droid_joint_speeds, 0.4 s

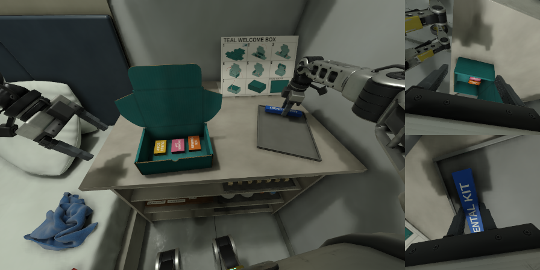R joints 87 45 -99 33 -83 76 -74, 568 -507 31, 9 -4 -100, -88 47 -10, 30. L joints 70 63 -60 102 -71 86 -56, 427 228 133, -3 -50 -87, 100 -6 0, 100. Torso joints 340. Base. Head -11 46. Camera 120 -16 414, 68 -14 -72, -20 -98 0

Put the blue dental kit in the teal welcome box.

[0.33, 0.39, 0.09, 1.10, -0.22, 0.35, 0.61, 0.75, -0.01, -0.01, 0.00, -0.01, -0.01, 0.00, 0.00, 0.09, 0.003, 0.000, 0.000, 0.000, 0.00, 0.00]
